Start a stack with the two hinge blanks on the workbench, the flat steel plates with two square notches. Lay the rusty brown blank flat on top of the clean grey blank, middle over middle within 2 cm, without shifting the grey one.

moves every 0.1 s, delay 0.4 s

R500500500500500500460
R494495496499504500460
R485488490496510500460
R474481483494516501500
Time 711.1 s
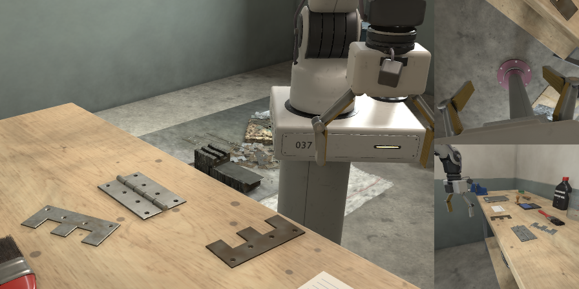C524 R558585422500600500400500505144

R467477478492520502460
R461478475491522503468
R458481473491524503500
R456486472491524504500
R455491471491524504500
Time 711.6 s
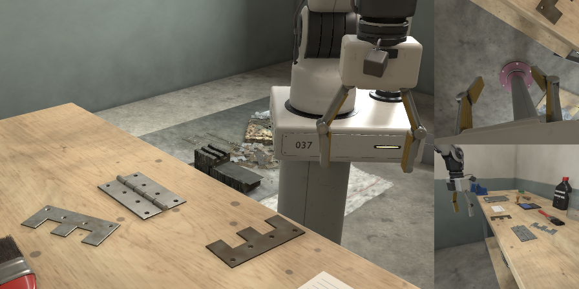C524 R553581419500600496401500516104

R454496471491524505500
R454499470492524505500
R453500470492524506500
R454501471492524507500
R456501473493523507500
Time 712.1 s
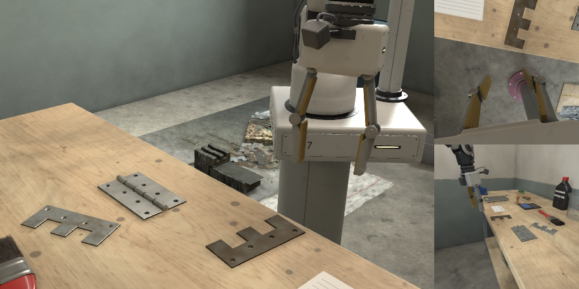C524 R536575408492599486411500546074

R460502475494521507500
R470501481495516505500
R482501489
hold
hold
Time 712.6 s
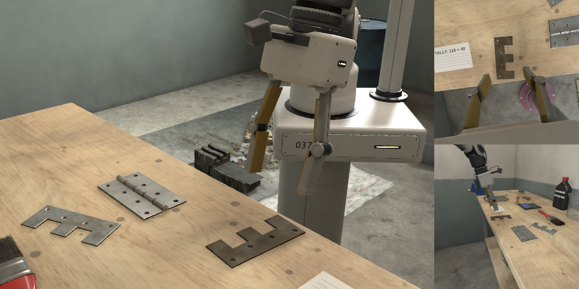C524 R518575396479596480431500573074

R499500499500500501500
R500500500
hold
hold
R500510496
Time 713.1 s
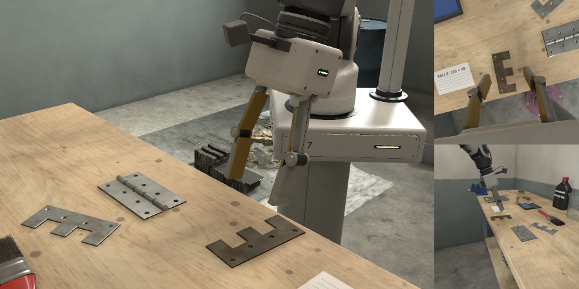C524 R512575393474594480440500580074

R500520492501500499500
R500530489
R500532490501500498500
R500531492
R499527495
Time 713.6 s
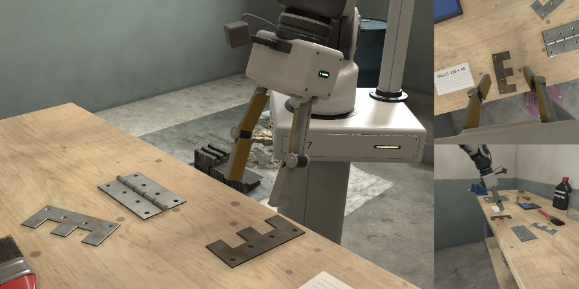C524 R512576392473594480440500580074

R499522497
R499516499
R500510499
hold
hold
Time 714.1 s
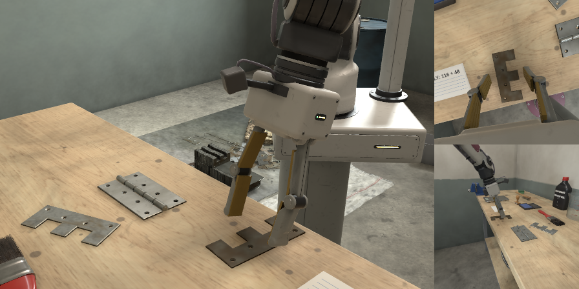C524 R512588389475595481440500580074

hold
R500500500500500500490
R500499500500500500490
R500498500500500500490
hold
R500499500500500500460
R500500500500500500460
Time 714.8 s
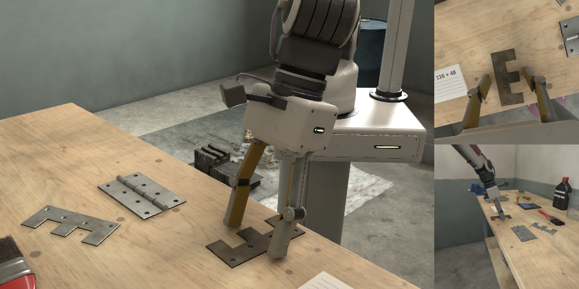C524 R512591389475595481440500580074

R500500500500500500460
R500500500500500500490
R500500500500500500490
R500500500500500500490
hold
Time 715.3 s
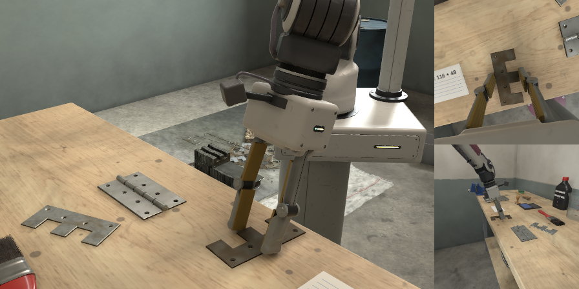C524 R512591389475595481440500580053

hold
R497488500500501500500
R491476501500503500500
R476466503500507500500
R460465506500511500500
R443474509500515500500
R432484510500517500500
R426494511500518501500
R424498511500518501500
R423500512500518501500
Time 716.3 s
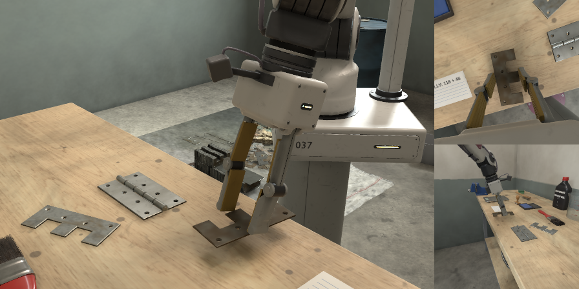C524 R506583389474595483444500583053

R424501512500517501500
R429504511500516501500
R437507510500515501500
R448510508499513501500
R459512506499510501500
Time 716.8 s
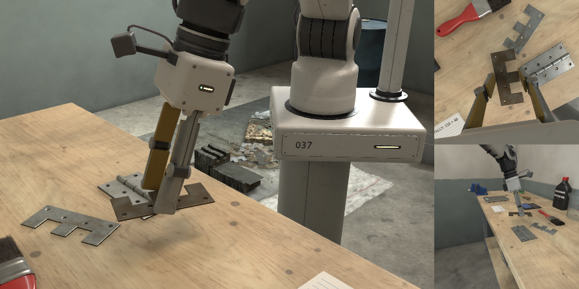C524 R478579393471595489466500594053

R474509504499506501500
hold
hold
R499500500
hold
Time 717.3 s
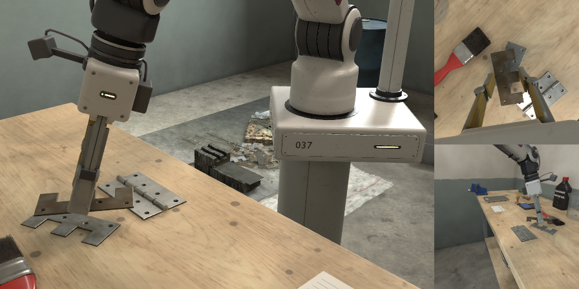C524 R454581397469595495485500599053

hold
R498506499
R496512498
R495517498501500500500
R496517499
R498514500
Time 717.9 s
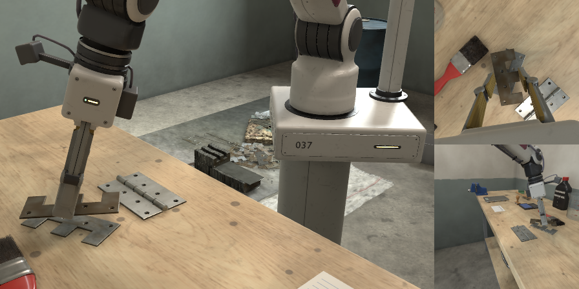C524 R451583397468595495487501599053

R499511500
R500507500
hold
hold
R500501500500500500528
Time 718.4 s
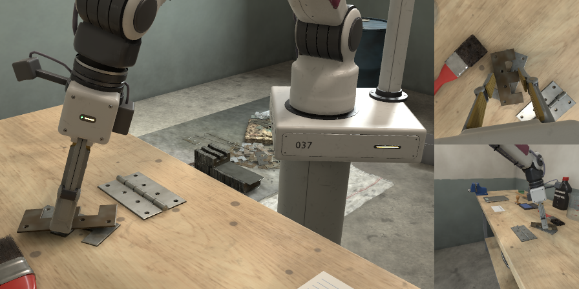C524 R449588397468595496487500599053

hold
hold
hold
hold
hold
R500498500
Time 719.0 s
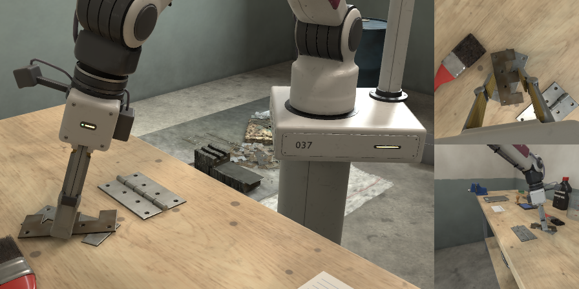C524 R449590397468595496487500599054

R500491500
R501481501
R503469503499500501500
R506461507498500501500
R510457512497500502500
R513458516
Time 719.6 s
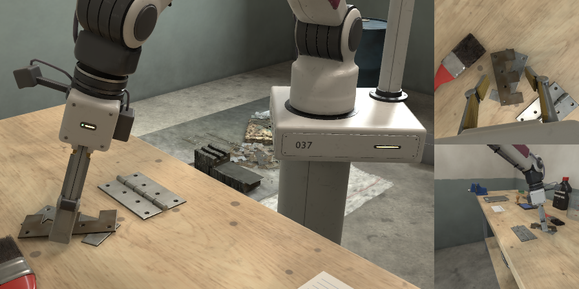C524 R449590397468595496487500599082

R515464518498501502500
R515471517
R511481512
R506490506500500500500
R502496502
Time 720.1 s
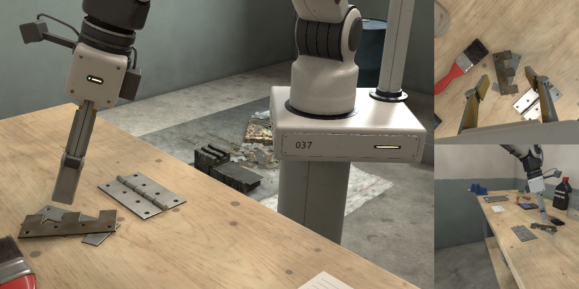C524 R452575400467594493487502599082

hold
hold
hold
hold
hold
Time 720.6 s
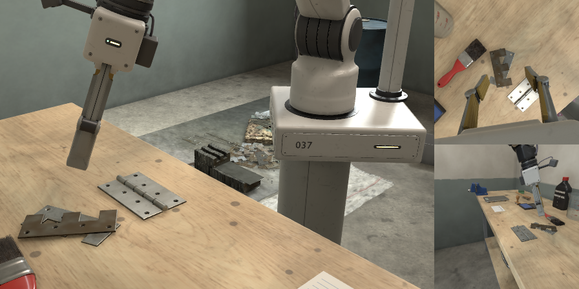C524 R456568404466594493488503599082

hold
hold
hold
hold
hold
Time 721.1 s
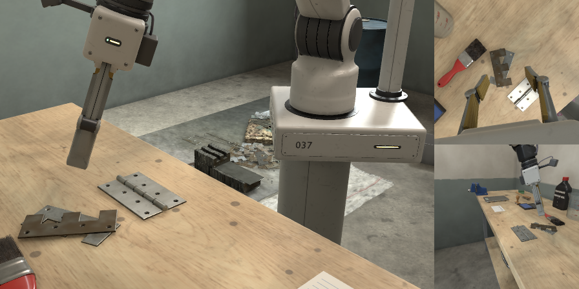C524 R456568404466594493488503599082

hold
hold
hold
hold
hold
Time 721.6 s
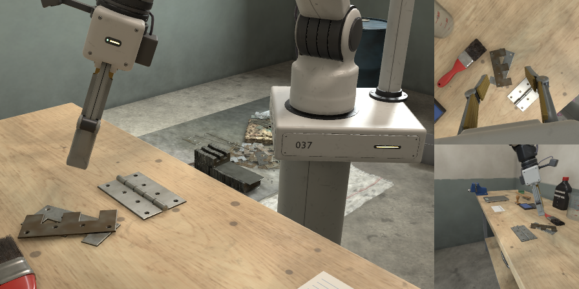C524 R456568404466594493488503599082

done
